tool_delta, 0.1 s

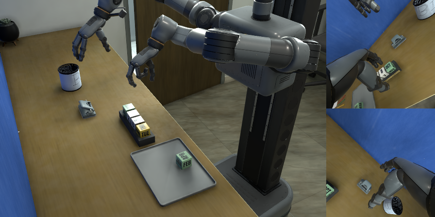R -270 574 1191, 0 100 0, -82 0 -57, 96, tips 17 -13 122, 29 106 123, 6 107 125, -18 107 121. L -87 676 1156, 7 99 -15, 90 0 44, 61, tips 16 -8 124, 27 -85 125, 6 -86 125, -13 -40 66. Base. Camera 836, -1 57 82, 100 1 0

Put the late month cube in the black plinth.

done
